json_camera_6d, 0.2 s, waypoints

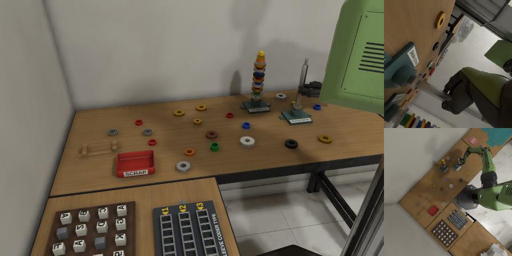R 451 -163 1230, -94 -13 32, -34 51 -79, 13, tips 15 33 124, 25 60 125, 6 62 125, -10 43 56. Base. Camera 704, -2 -83 -56
{"arm": {"position": [0.451, -0.163, 1.230], "rotation": [0.065, 0.851, 0.522, -0.341, 0.510, -0.790], "gripper": 0.013, "thumb": [0.015, 0.033, 0.124], "index": [0.025, 0.060, 0.125], "middle": [0.006, 0.062, 0.125], "ring": [-0.010, 0.043, 0.056]}, "base": [0.000, 0.000, 0.000]}

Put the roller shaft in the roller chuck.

{"arm": {"position": [0.451, -0.150, 1.239], "rotation": [0.064, 0.851, 0.522, -0.340, 0.510, -0.790], "gripper": 0.000, "thumb": [0.017, 0.056, 0.115], "index": [0.022, 0.048, 0.120], "middle": [0.005, 0.050, 0.120], "ring": [-0.010, 0.043, 0.056]}, "base": [0.000, 0.000, 0.000]}
